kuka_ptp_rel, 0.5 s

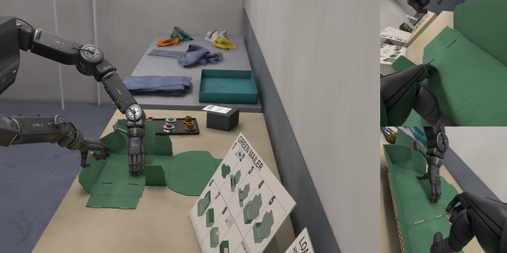R joints 47 66 -85 124 14 -35 57, 429 -168 94, 17 11 -98, 83 53 20, 29, tips 13 11 90, 13 68 91, 6 36 62, -8 34 56, -17 33 50. L joints 72 10 -121 53 -34 32 99, 534 -9 -3, 1 -2 -100, -4 100 -2, 81, tips 12 32 88, 17 -110 89, 3 -112 90, -10 -111 87, -26 -104 71. Torso joints 792. Base. Camera 677 -1642 787, 4 93 -36, 100 -3 2

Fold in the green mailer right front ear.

R: PTP_REL {A1 -6.41, A2 -3.71, A3 -1.71, A4 -6.87, A5 -13.61, A6 2.55, A7 8.82}
R: GRIP(28.7)
L: PTP_REL {A1 0.11, A2 0.07, A3 -0.06, A4 0.22, A5 -0.03, A6 -0.09, A7 0.11}
